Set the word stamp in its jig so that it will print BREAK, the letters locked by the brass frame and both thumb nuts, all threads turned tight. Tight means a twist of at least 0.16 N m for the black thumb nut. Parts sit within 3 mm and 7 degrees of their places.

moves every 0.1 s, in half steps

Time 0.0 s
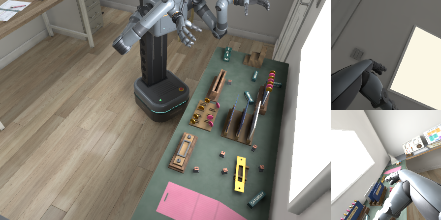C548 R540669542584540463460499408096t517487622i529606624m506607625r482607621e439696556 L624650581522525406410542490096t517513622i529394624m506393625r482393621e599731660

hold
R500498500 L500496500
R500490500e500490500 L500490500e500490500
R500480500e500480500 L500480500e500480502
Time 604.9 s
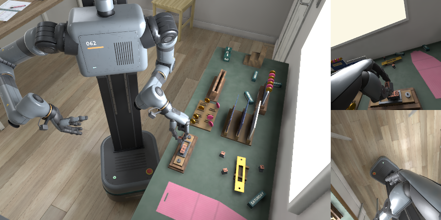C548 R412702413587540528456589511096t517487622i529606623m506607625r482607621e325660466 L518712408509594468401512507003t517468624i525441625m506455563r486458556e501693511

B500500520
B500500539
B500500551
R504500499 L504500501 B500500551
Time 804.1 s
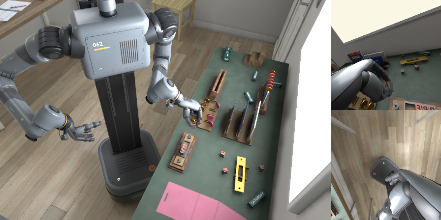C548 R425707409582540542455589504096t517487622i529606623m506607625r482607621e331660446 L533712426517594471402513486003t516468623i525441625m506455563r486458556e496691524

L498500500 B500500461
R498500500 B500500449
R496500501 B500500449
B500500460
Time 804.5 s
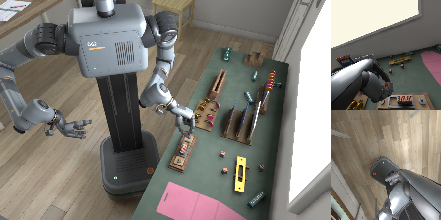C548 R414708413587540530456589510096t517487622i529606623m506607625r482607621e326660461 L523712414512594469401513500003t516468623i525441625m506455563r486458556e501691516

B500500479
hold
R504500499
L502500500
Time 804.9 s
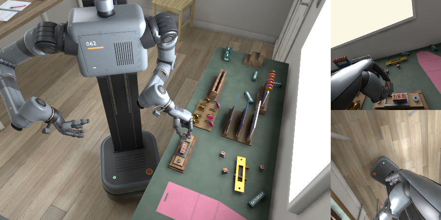C548 R413708413587540528456589511096t517487622i529606623m506607625r482607621e325660466 L522712412512594469401513502003t516468623i525441625m506455563r486458556e502691514

hold
hold
hold
L500500498
L492498492500504502500
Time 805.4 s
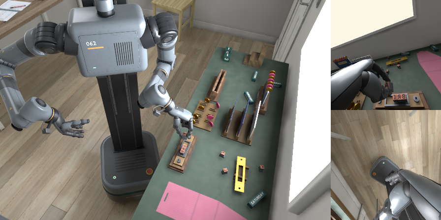C548 R413708413587540528456589511096t517487622i529606623m506607625r482607621e325660465 L522712412512594468401513502003t516468623i525441625m506455563r486458556e502692514

L484496483502506502500
L481500480500508500500
L481502480498508500500
L489502488
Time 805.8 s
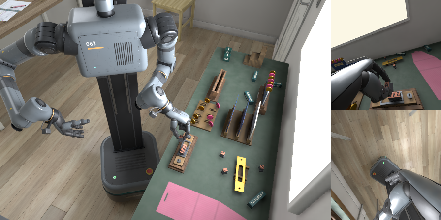C548 R413708413587540528456589511096t517487622i529606623m506607625r482607621e325660465 L518712408509594468401512507003t516468623i525441625m506455563r486458556e502693511

hold
L500500500
hold
B500500502
B500500511
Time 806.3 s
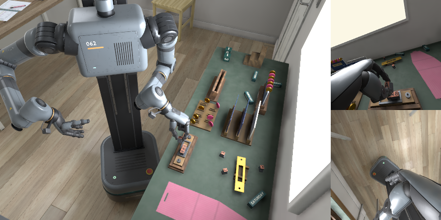C548 R413708413587540528456589511096t517487622i529606623m506607625r482607621e325660465 L518712408509594468401512507003t516468623i525441625m506455563r486458556e502693510

B500500529
R502500500 L502500502 B500500546
B500500553
B500500547
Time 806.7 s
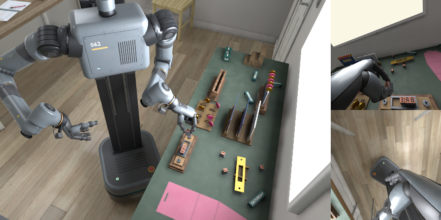C548 R423708410583540540455589505096t517487622i529606623m506607625r482607621e329660452 L528712419513594470401512494003t516468623i525441625m506455563r486458556e498693517

B500500531
B500500512
L498498498
L498500498
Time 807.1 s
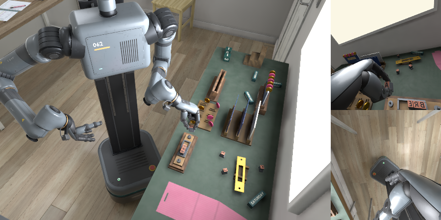C548 R426708409581540543455589503096t517487622i529606623m506607625r482607621e331660445 L530712422515594470401512490003t516468623i525441625m506455563r486458556e496693521

hold
hold
hold
hold
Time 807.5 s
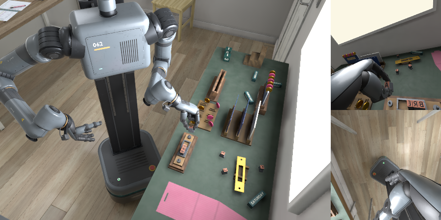C548 R426708409581540543455589503096t517487622i529606623m506607625r482607621e331660445 L530712422514594470401512490003t516468623i525441625m506455563r486458556e496693520

L506498509500496500500
L513496520502494500500
L516498525500494500500
L516502523500492500500
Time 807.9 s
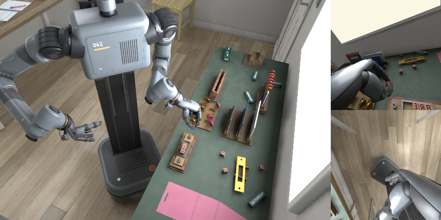C548 R426708409581540543455589503096t517487622i529606623m506607625r482607621e331660445 L533712426516594471402512486003t516468623i525441625m506455563r486458556e496692523

L509502514
hold
hold
hold
B500500499
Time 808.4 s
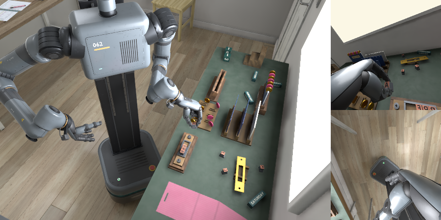C548 R426708409581540543455589503096t517487622i529606623m506607625r482607621e331660445 L534712427516594471402512485003t516468623i525441625m506455563r486458556e495692524

B500500489
B500500471
R498500500 L498500498 B500500453
B500500447
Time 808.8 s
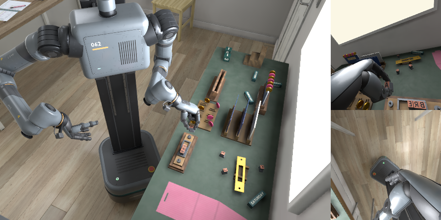C548 R420708411584540537455589507096t517487622i529606623m506607625r482607621e328660454 L529712420514594470401512492003t516468623i525441625m506455563r486458556e498692520

B500500453
B500500469
B500500488
R504500499 L504502501
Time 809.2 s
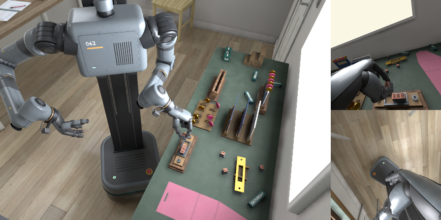C548 R412708413588540528456589511096t517487622i529606623m506607625r482607621e325660466 L521712411511594469401512502003t516468623i525441625m506455563r486458556e501692513

hold
hold
hold
hold
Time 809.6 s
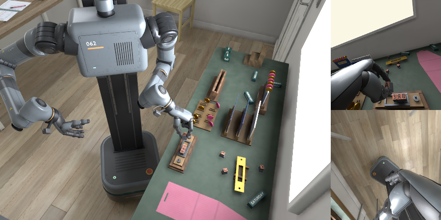C548 R413708413587540528456589511096t517487622i529606623m506607625r482607621e326660465 L522712412511594469401512502003t516468623i525441625m506455563r486458556e501692514

hold
L492498492500504500500
L484496483500506502500
L481498478500508502500
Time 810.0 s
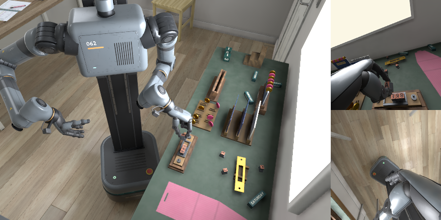C548 R413708413587540528456589511096t517487622i529606623m506607625r482607621e326660465 L521711410510595469401512504003t516468623i525441625m506455563r486458556e501692512

L481502480500508500500
L489504488
L497502497498502500500
hold
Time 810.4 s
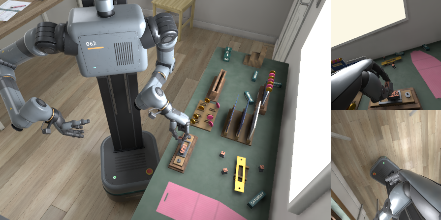C548 R413708413587540528456589511096t517487622i529606623m506607625r482607621e326660465 L518712407509594468401512508003t516468623i525441625m506455563r486458556e501693510

hold
B500500501
B500500511
B500500529
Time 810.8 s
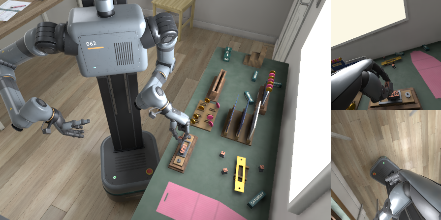C548 R414708413587540529456589511096t517487622i529606623m506607625r482607621e326660464 L518712408509594468401512507003t516468623i525441625m506455563r486458556e501693511

R502500500 B500500546
L502500502 B500500553
B500500547
B500500532
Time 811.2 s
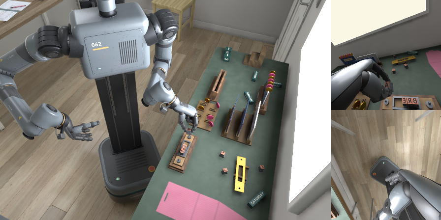C548 R425708409582540541455589504096t517487622i529606623m506607625r482607621e330661448 L529712420513594470401512493003t516468623i525441625m506455563r486458556e496693520

hold
L498498498
hold
hold
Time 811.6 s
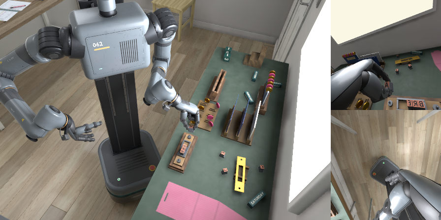C548 R426708409581540543455589503096t517487622i529606623m506607625r482607621e331661445 L530712422514594470401512491003t516468623i525441625m506455563r486458556e496693521

hold
hold
hold
L500500502
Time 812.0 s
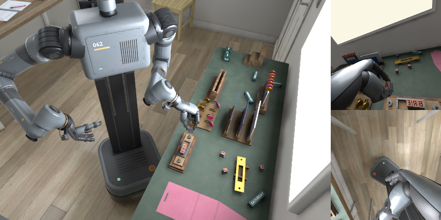C548 R426708409581540543455589503096t517487622i529606623m506607625r482607621e331661445 L530712422514594470401512491003t516468623i525441625m506455563r486458556e496693520

L507498511500496500500
L513496520502494500500
L516500525502492500500
L516504523500492498500
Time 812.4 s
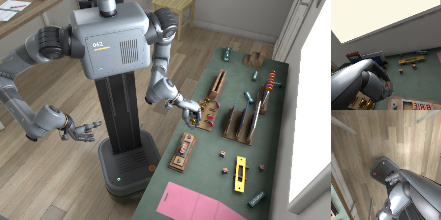C548 R426708409581540543455589503096t517487622i529606623m506607625r482607621e331661445 L533712426515594471402512486003t516468623i525441625m506455563r486458556e495692523

L509502514
hold
hold
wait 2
B500500498
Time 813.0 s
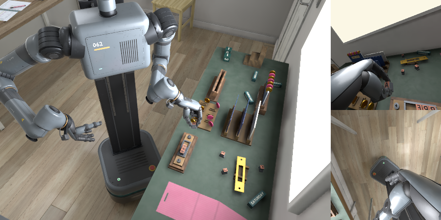C548 R426708409581540543455589503096t517487622i529606623m506607625r482607621e331661445 L534712427516594471402513485003t516468623i525441625m506455563r486458556e495691524

B500500488
B500500471
R498500500 B500500454
L498498498 B500500447
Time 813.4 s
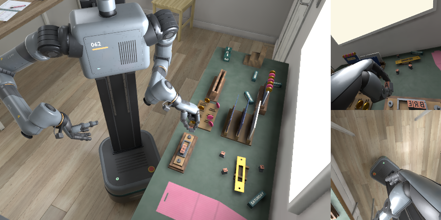C548 R420708411584540537455589507096t517487622i529606623m506607625r482607621e328661454 L529712420514594470401512493003t516468623i525441625m506455563r486458556e498691520

B500500452
B500500468
B500500488
R504500499 L502502502
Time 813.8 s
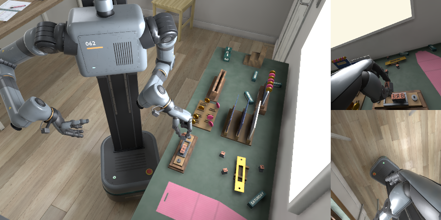C548 R412708413588540527456589512096t517487622i529606623m506607625r482607621e325660466 L521712411511594468401513503003t516468623i525441625m506455563r486458556e501692514

hold
hold
hold
hold
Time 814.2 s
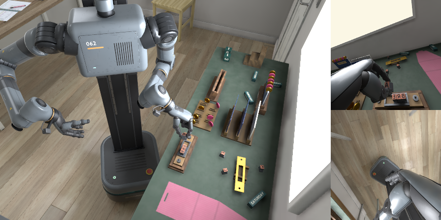C548 R413708413587540528456589511096t517487622i529606623m506607625r482607621e325661465 L522712412511594469401513503003t516468623i525441625m506455563r486458556e501691514

hold
L500500498
L492498492500504500500
L484496483502506502500
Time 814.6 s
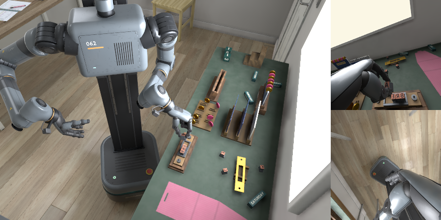C548 R413708413587540528456589511096t517487622i529606623m506607625r482607621e326661465 L521711411510594469401513505003t516468623i525441625m506455563r486458556e501692514

L481500480500506502500
L483502481498506500500
L489502488
L497500497500502500500
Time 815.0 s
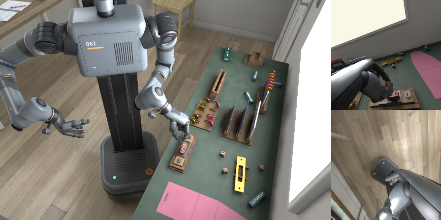C548 R413708413587540528456589511096t517487622i529606623m506607625r482607621e325661465 L518712407509594468401512508003t516468623i525441625m506455563r486458556e500693510

hold
L500500502
B500500502
L500500500 B500500512
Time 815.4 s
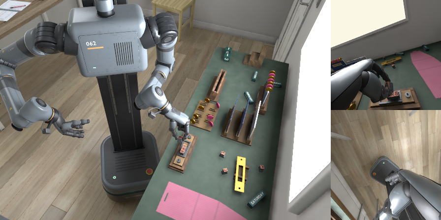C548 R413708413587540528456589511096t517487622i529606623m506607625r482607621e325661465 L518712408509594468401512508003t516468623i525441625m506455563r486458556e500693511

B500500529
R502500500 B500500545
L502500502 B500500552
L502500502 B500500547
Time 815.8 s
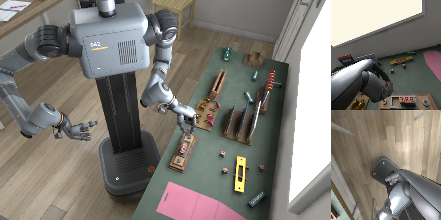C548 R423708410583540539455589505096t517487622i529606623m506607625r482607621e329661452 L528712419513594470401512495003t516468623i525441625m506455563r486458556e497693517

B500500532
hold
L498500498
hold
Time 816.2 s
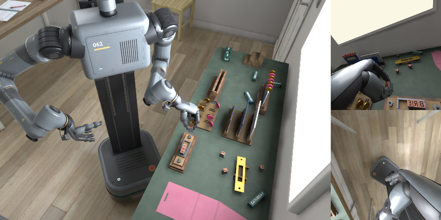C548 R426708409581540543455589503096t517487622i529606623m506607625r482607621e331661445 L530712422514594470401512491003t516468623i525441625m506455563r486458556e495693521

hold
hold
hold
hold
L500500502
